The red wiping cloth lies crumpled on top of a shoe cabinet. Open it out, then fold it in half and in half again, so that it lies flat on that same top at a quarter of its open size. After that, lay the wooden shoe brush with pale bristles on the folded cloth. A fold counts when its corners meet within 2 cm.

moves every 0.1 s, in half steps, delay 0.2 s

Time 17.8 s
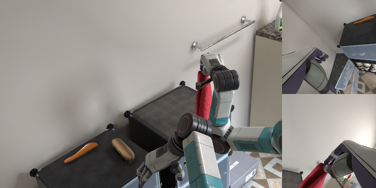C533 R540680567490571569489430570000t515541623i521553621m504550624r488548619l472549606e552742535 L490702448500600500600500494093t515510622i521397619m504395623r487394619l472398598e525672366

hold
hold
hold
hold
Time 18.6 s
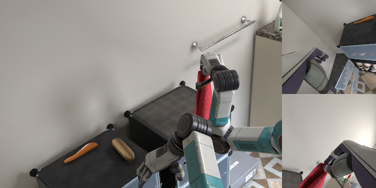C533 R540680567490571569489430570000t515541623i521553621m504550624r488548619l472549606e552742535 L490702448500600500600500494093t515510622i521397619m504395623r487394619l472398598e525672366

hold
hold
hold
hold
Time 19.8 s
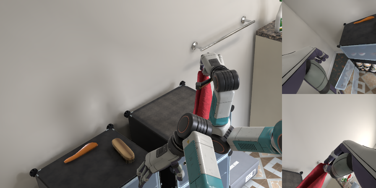C533 R540680567490571569489430570000t515541623i521553621m504550624r488548619l472549606e552742535 L490702448500600500600500494093t515510622i521397619m504395623r487394619l472398598e525672366

R497588495479496495500e475568409
R495606491475496495500e476572389
R496606493472496494500e490562399
R499606494472496494500e512556428
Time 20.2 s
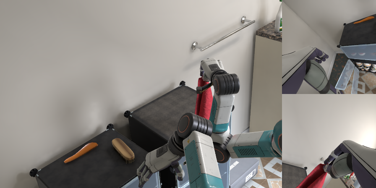C533 R539696566490580560486439578000t515541623i521553621m504550624r488548619l472549606e549753519 L490702448500600500600500494093t515510622i521397619m504395623r487394619l472398598e525672366

R497604495474496493500
R495604494474496493500
R495602494475496495500
R496598497472496494500
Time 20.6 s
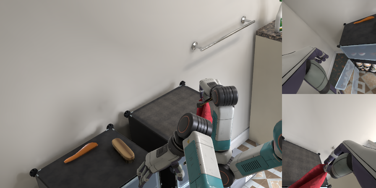C533 R538720564492590542481457588000t515541623i521553621m504550624r488548619l472549606e553765505 L490702448500600500600500494093t515510622i521397619m504395623r487394619l472398598e525672366

R493592504472496494500
R482582516477494494500
R474574532481492494500e518514495
R465566545484492495500
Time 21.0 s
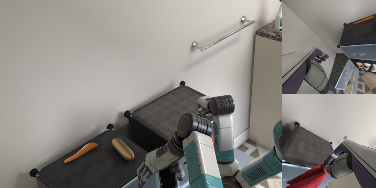C533 R537739564494597525477475594000t515541623i521553621m504550624r488548619l472549606e558772497 L490702448500600500600500494093t515510622i521397619m504395623r487394619l472398598e525672366

R461556554485492497500
R455542560487492498500
R449526567493494499500
R448510573
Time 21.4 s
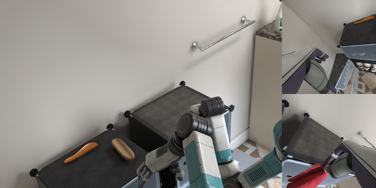C533 R529753574497599512470488595000t515541623i521553621m504550624r488548619l472549606e558771500 L490702448500600500600500494093t515510622i521397619m504395623r487394619l472398598e525672366

R446500573503500501500
R445496572505500502500
R447496571505500502500
R448498573505500502500
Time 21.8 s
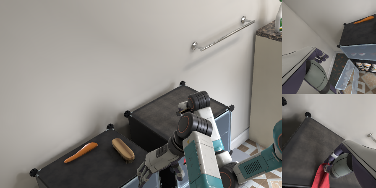C533 R517756589497600509468490594000t515541623i521553621m504550624r488548619l472549606e554764510 L490702448500600500600500494093t515510622i521397619m504395623r487394619l472398598e525672366

R446496573
R446496573505500502500
R448496570506500503500
R454496563507500505500
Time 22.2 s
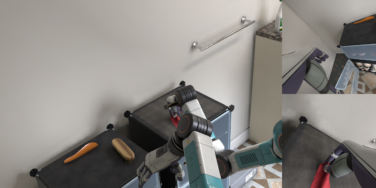C533 R505757605497599511468488594000t515541623i521553621m504550624r488548619l472549606e551754520 L490702448500600500600500494093t515510622i521397619m504395623r487394619l472398598e525672366

R458494558509500504500
R461494554511500503500
R461494554511500503500
R461494554512500505500
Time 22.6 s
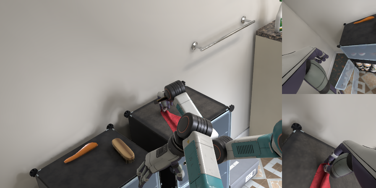C533 R495757619495599516469484594000t515541623i521553621m504550624r488548619l472549606e549745528 L490702448500600500600500494093t515510622i521397619m504395623r487394619l472398598e525672366

R464494553512500505500
R478494532508500503500
R493494513
hold
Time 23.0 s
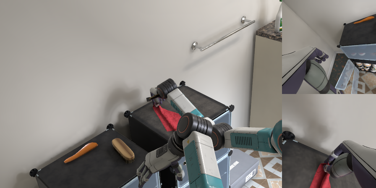C533 R487757630493597522469477592000t515541623i521553621m504550624r488548619l472549606e549735535 L490702448500600500600500494093t515510622i521397619m504395623r487394619l472398598e525672366

hold
hold
hold
Rt501514494i499494498m500495498r500502501l500502501
